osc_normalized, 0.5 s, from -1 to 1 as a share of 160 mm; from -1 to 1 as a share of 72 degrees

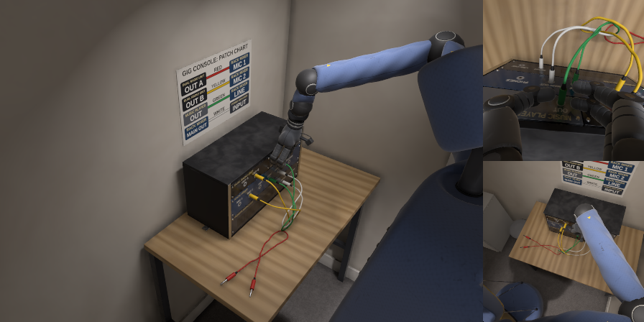R 785 -264 980, 19 8 -98, -36 93 0, 25, tips 0 -24 158, 15 23 160, -15 23 160. Base. Camera -123 597 1861, 66 -48 -58, -59 -81 1

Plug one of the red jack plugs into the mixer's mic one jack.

[-0.421, 0.351, 0.349, -0.103, -0.264, 0.253, 0.68, 0.000, 0.000, 0.000, 0.000, 0.000, 0.000, 0.000, 0.000, 0.000, -0.001, 0.000, 0.001]
